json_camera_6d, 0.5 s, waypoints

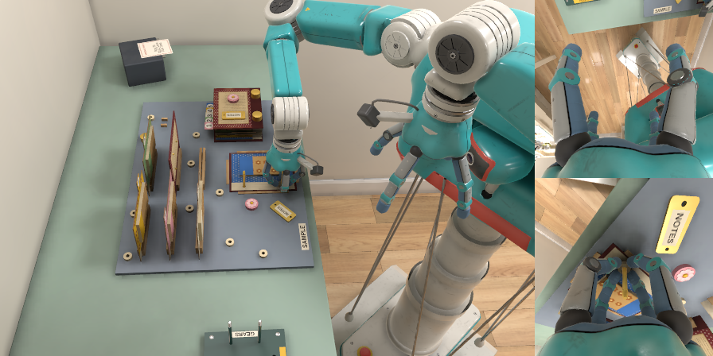R 36 9 1133, -4 66 75, -100 2 -7, 16, tips 0 -14 123, 15 0 123, 0 15 123, -15 0 123. L 205 0 655, -3 66 75, -66 -58 48, 126, tips 0 73 123, 73 0 123, 0 -73 123, -73 0 123. Base. Camera 883, 3 -66 -75
{"right": {"position": [0.036, 0.009, 1.133], "rotation": [0.060, 0.754, -0.655, -0.997, 0.018, -0.071], "gripper": 0.016, "thumb": [0.000, -0.014, 0.123], "index": [0.015, 0.000, 0.123], "middle": [0.000, 0.015, 0.123], "ring": [-0.015, 0.000, 0.123]}, "left": {"position": [0.205, 0.000, 0.655], "rotation": [-0.750, 0.482, -0.453, -0.661, -0.579, 0.477], "gripper": 0.126, "thumb": [0.000, 0.073, 0.123], "index": [0.073, 0.000, 0.123], "middle": [0.000, -0.073, 0.123], "ring": [-0.073, 0.000, 0.123]}, "base": [0.000, 0.000, 0.000]}

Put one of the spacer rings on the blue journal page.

{"right": {"position": [0.035, -0.013, 1.103], "rotation": [0.051, 0.754, -0.655, -0.998, 0.012, -0.064], "gripper": 0.029, "thumb": [0.000, -0.022, 0.122], "index": [0.021, 0.000, 0.123], "middle": [0.000, 0.021, 0.123], "ring": [-0.021, 0.000, 0.123]}, "left": {"position": [0.205, 0.000, 0.656], "rotation": [-0.750, 0.482, -0.453, -0.660, -0.579, 0.479], "gripper": 0.126, "thumb": [0.000, 0.073, 0.123], "index": [0.073, 0.000, 0.123], "middle": [0.000, -0.073, 0.123], "ring": [-0.073, 0.000, 0.123]}, "base": [0.000, 0.000, 0.000]}
